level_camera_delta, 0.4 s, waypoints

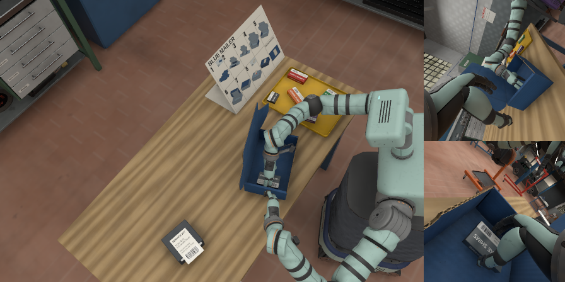R 101 1396 580, 0 100 0, -29 0 -96, 60, tips 12 3 105, 18 76 105, 3 76 105. L 72 1240 413, -26 88 39, -14 36 -92, 60, tips 13 -3 105, 18 -76 105, 3 -76 105. Base. Camera 1423, -9 87 48, 99 10 0

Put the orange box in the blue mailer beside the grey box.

R504425512500500500501t500500500i500500500m500500500 L500500500500500500501t499500500i500500500m500500500 B500500500
